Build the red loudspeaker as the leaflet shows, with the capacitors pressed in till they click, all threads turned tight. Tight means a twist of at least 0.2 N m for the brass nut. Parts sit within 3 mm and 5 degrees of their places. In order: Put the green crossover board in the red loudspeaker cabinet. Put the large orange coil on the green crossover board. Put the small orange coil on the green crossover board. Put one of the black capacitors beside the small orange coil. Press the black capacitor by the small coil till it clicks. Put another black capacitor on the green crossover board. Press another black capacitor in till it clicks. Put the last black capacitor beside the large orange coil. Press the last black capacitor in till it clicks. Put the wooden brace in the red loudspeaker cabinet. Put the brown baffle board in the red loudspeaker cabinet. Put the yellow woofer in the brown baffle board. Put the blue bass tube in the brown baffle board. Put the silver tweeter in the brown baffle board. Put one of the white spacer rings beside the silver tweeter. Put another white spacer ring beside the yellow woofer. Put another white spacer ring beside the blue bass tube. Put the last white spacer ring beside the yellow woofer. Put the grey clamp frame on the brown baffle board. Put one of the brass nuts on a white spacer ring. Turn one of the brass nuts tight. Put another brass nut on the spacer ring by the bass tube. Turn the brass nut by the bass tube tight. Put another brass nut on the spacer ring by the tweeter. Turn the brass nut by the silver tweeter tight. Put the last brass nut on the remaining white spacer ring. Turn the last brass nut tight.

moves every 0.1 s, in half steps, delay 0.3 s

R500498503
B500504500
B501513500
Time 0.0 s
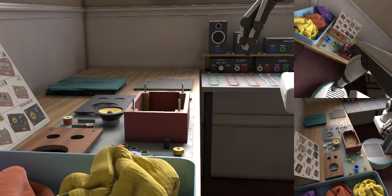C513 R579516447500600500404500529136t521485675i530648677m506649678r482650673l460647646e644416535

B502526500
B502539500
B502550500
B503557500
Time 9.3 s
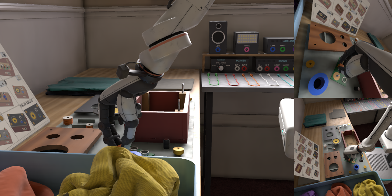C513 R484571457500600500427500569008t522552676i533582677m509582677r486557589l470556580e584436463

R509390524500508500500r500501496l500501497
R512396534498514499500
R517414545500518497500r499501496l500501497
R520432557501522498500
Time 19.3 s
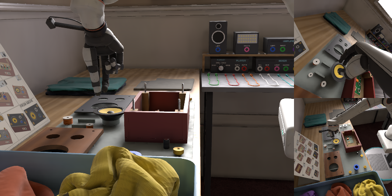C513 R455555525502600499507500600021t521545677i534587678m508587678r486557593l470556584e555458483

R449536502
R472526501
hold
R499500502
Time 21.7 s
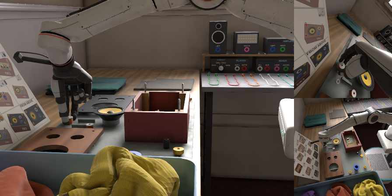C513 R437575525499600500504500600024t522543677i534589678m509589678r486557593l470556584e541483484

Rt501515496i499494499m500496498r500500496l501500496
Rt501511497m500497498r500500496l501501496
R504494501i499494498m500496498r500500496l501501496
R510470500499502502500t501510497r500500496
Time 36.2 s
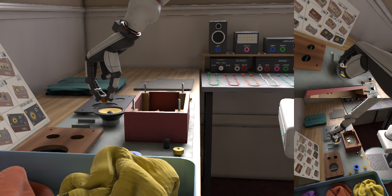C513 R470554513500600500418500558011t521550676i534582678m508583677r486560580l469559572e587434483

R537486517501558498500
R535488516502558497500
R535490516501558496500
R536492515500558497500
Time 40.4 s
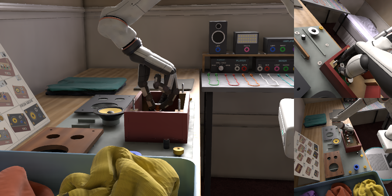C513 R508568533499600500598501522011t521550676i534582678m508583677r486561579l469559572e564451495

hold
R504496498
R506498499
R503502500
R502504501
R503504500
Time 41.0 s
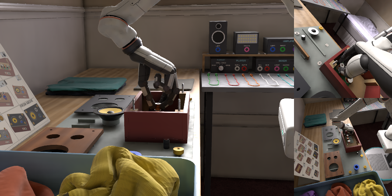C513 R509567533499600500598501522011t521550676i534582678m508583677r486561579l469559572e564451495

R503504500t503512497i498490497m500496499
R503504500
R503506500
R502506501
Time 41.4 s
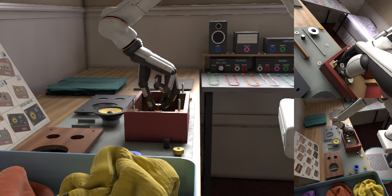C513 R509568533499600500598501522011t521550676i534582678m508583677r486561579l469559572e564451495

R502508501
R503510500
R503510500
R501506498
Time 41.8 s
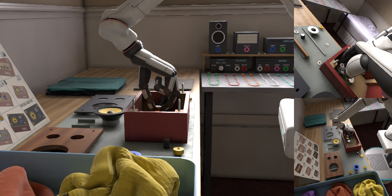C513 R509570533499600500598501522011t521549676i534582678m508583678r486561579l469559572e563452495

R500502500
R502500501
hold
hold
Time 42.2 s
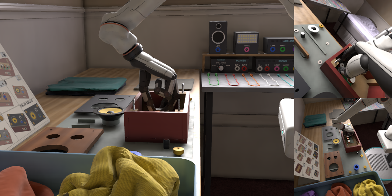C513 R509572533499600500598501522011t521549676i534582678m508583678r486561579l469559572e562453495

hold
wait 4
R503498500t502509497i499493497m500498499
R503496500t501503499i500498499m500499499
Rt500499500i500501500m500501500
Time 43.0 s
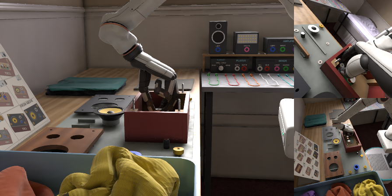C513 R509572533499600500598501522011t521549676i534582678m508583677r486561579l469559572e562453495

R500496500t500499500i499502500m500501500
R500496500t500498500i499502500m500502500
R501490498t500498500i500502500m500503500
R503470492t500496500i500504500m500504500
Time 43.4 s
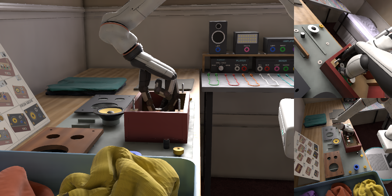C513 R509571533499600500598501522015t521547677i534584678m508584678r486561579l469559572e563453495

R503446482502502501500t500497500i500503500
R504432461504504501500t501499500i500503500r500499502l500499502
R505432439504508501500r500499505l501498505
R504438421504510501500r500498505l502496506
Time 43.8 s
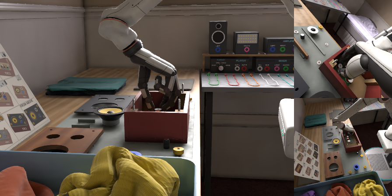C513 R509565531499600501598501521022t520544677i534587678m508588678r486561579l469559572e565450494

R505450412503510500500r500498509l501498507
R506460408504510498500r500499506
R507466403506512499500r500500505l500500504
R507472400504512501500r500500503
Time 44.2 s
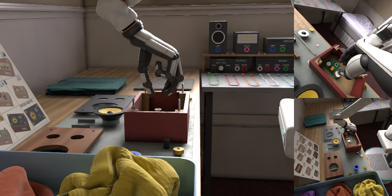C513 R510551513498600505599501514023t521544677i534589678m508588678r486558588l469556580e571443486

R506476398504512501500r500500503l501500503
R507484400503512500500
R506494398503512500500r500499502l501500502
R506510408503510500500
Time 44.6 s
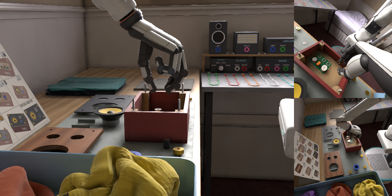C513 R511545494498600510600501506023t521544677i534589678m508588678r486558592l469556583e574441478

R506528418503510500500
R505546436502508501500
R503560455500504500500
R502558477
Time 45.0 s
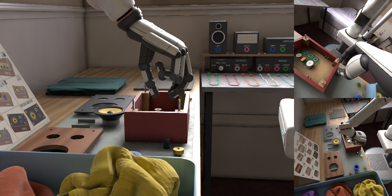C513 R512549471499599514600501497023t521544677i534589678m508588678r486557594l470556585e573442471

R503548492497502500500
R503526500
hold
hold
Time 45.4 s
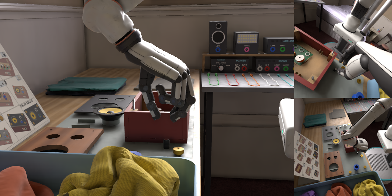C513 R512560466500599515600500496023t521544677i534589678m508588678r486557594l470556585e568446468

hold
R504518508t500501500i500498500m501499500
R503538512499500502500t500504499r500500499l500500499
R503548512t500501500i500499500r499500500l500499500
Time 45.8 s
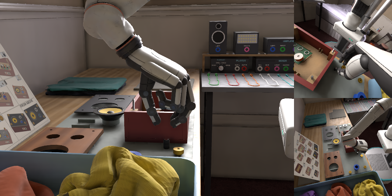C513 R512561466500599514600501496023t521544677i534589678m508588678r486557594l470556585e568446468

R503548510
R502540507r500500501
R502530504
R502514501l501501500
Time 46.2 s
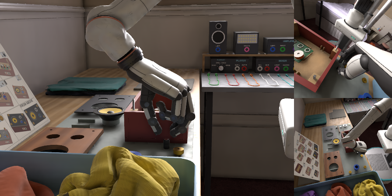C513 R512572469500599514600501495020t521546676i534587678m509587678r485557594l470555585e564449468

R503504500
hold
hold
Rt500502500i500497500m500498500
